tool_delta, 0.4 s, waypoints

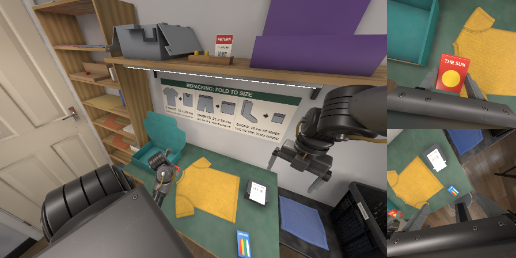R 320 376 266, 0 100 0, 70 0 -72, 110. L -129 663 501, 19 91 37, 89 0 -46, 59. Base. Head 46 34. Camera 796, 0 56 83, 100 0 0

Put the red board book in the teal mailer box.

R500500500 L595387549500486500497
